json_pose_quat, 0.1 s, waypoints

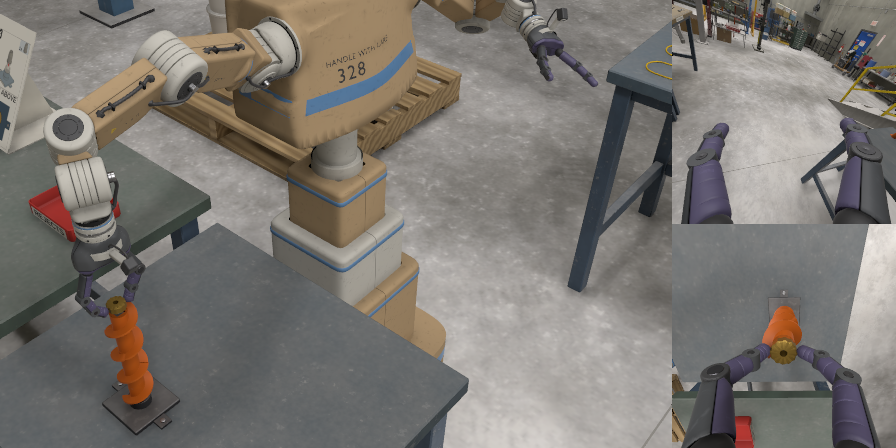R 189 -754 258, 0 1 -100, -7 -100 -1, 30, tips 0 -24 146, 0 23 146. L 421 294 298, 86 -42 -29, -31 -88 36, 126, tips 0 75 146, 0 -74 147. Base. Camera 1057 -1205 1162, -51 58 -63, 75 66 -1
{"right": {"position": [0.189, -0.754, 0.258], "rotation": [0.003, -0.999, 0.034, -0.001], "gripper": 0.030, "thumb": [0.000, -0.024, 0.146], "index": [0.000, 0.023, 0.146]}, "left": {"position": [0.421, 0.294, 0.298], "rotation": [0.244, 0.803, -0.030, 0.543], "gripper": 0.126, "thumb": [0.000, 0.075, 0.146], "index": [0.000, -0.074, 0.147]}, "base": [0.000, 0.000, 0.000]}

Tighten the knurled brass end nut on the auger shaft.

{"right": {"position": [0.189, -0.754, 0.259], "rotation": [0.003, -0.980, 0.198, -0.001], "gripper": 0.025, "thumb": [0.000, -0.025, 0.146], "index": [0.000, 0.020, 0.146]}, "left": {"position": [0.421, 0.295, 0.298]}, "base": [0.000, 0.000, -0.001]}
